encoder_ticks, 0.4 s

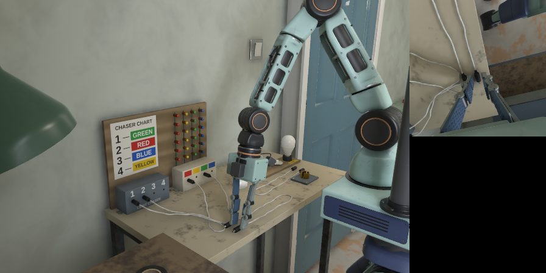R joints -6 26 40 135 -25 19 -26, 276 278 35, -1 19 -98, -100 -2 1, 24. Torso joints 336. Base. Camera -284 953 523, 69 -67 -27, -70 -72 -1
1980,2347,2502,3584,1761,2259,1755,24,336,0,0,2048

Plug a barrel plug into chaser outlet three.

1943,2366,2460,3586,1735,2231,1776,24,336,0,0,2048
